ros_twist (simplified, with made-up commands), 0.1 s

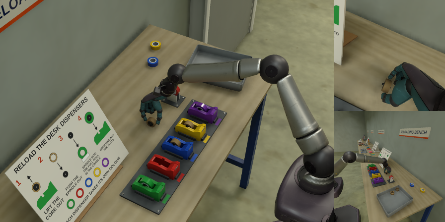R 706 52 30, -19 30 -93, 98 0 -20, 28, tips 15 17 125, 15 76 125, 7 44 74, -10 40 66, -22 40 59. Base. Camera -3 1179 1440, 35 -61 -72, -87 -50 0

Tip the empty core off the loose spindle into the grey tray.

twist: {linear: {x: 0.000, y: 0.038, z: 0.008}, angular: {x: -0.49, y: -0.25, z: 0.10}}
gripper: {position: 0.028}
thumb: {thumb_x: 0.000, thumb_y: 0.000, thumb_z: 0.000}
index: {index_x: 0.000, index_y: 0.000, index_z: 0.000}
middle: {middle_x: 0.000, middle_y: 0.000, middle_z: 0.000}
ring: {ring_x: 0.000, ring_y: 0.000, ring_z: 0.000}
little: {little_x: 0.000, little_y: 0.000, little_z: 0.000}
cmd_vel: {linear: {x: 0.000, y: 0.000}, angular: {z: 0.00}}
